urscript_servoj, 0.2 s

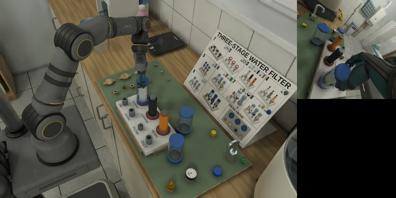R joints -17 32 9 80 -24 100 150, 445 89 166, 1 1 -100, -53 -85 -1, 48, tips 12 9 105, 18 70 105, 3 69 105. Torso joints 572. Base. Camera 133 -571 822, 32 61 -72, 89 -46 -1
servoj([-0.2890, 0.5566, 0.1596, 1.3973, -0.4153, 1.7447, 2.6231])
rq_move(102)
set_thumb([0.012, 0.009, 0.105])
set_index([0.018, 0.070, 0.105])
set_middle([0.003, 0.069, 0.105])
set_torso([0.572])
set_base([0.000, 0.000, 0.0000])

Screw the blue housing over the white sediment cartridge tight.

servoj([-0.2748, 0.6388, 0.1184, 1.2683, -0.2877, 1.8513, 2.7980])
rq_move(149)
set_thumb([0.015, 0.026, 0.103])
set_index([0.017, 0.060, 0.104])
set_middle([0.004, 0.061, 0.105])
